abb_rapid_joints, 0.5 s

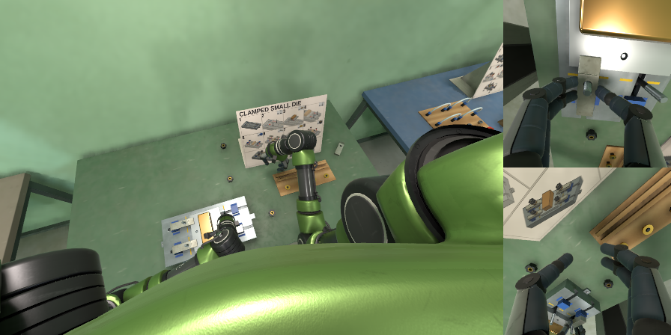R joints 8 -10 125 36 -95 126, 416 -202 129, 0 0 -100, -56 -83 0, 40, tips 0 -30 146, 12 27 146, -12 28 147. L joints -75 -31 132 -37 -91 -106, 193 44 75, -3 -1 -100, 100 5 -3, 21, tips 0 19 144, 12 -19 146, -12 -19 146. Torso joints 731. Base. Camera 91 -15 856, 42 -11 -90, -25 -97 0
T_ROB_R: MoveAbsJ [7.9,-9.7,125.5,35.6,-94.6,125.9], vmax, fine, tool0;
T_ROB_R: g_MoveTo 40.3;
T_ROB_R: Set_thumb [0.0,-29.7,145.7];
T_ROB_R: Set_index [11.5,27.4,146.4];
T_ROB_R: Set_middle [-11.5,27.9,146.7];
T_ROB_L: MoveAbsJ [-75.0,-30.6,131.7,-37.4,-90.9,-106.0], vmax, fine, tool0;
T_ROB_L: g_MoveTo 21.4;
T_ROB_L: Set_thumb [0.0,19.4,144.1];
T_ROB_L: Set_index [11.5,-19.0,146.1];
T_ROB_L: Set_middle [-11.5,-19.1,146.1];
Set_torso [731.3];
Set_base [0.0,0.0,0.0];

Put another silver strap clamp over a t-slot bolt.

T_ROB_R: MoveAbsJ [11.3,-8.5,124.3,37.3,-97.2,122.4], vmax, fine, tool0;
T_ROB_R: g_MoveTo 44.6;
T_ROB_R: Set_thumb [0.0,-31.7,145.7];
T_ROB_R: Set_index [11.5,30.3,146.4];
T_ROB_R: Set_middle [-11.5,30.9,146.7];
T_ROB_L: MoveAbsJ [-74.8,-30.6,131.1,-37.3,-90.2,-105.9], vmax, fine, tool0;
T_ROB_L: g_MoveTo 6.7;
T_ROB_L: Set_thumb [0.0,11.9,141.6];
T_ROB_L: Set_index [11.5,-11.5,143.6];
T_ROB_L: Set_middle [-11.5,-11.6,143.6];
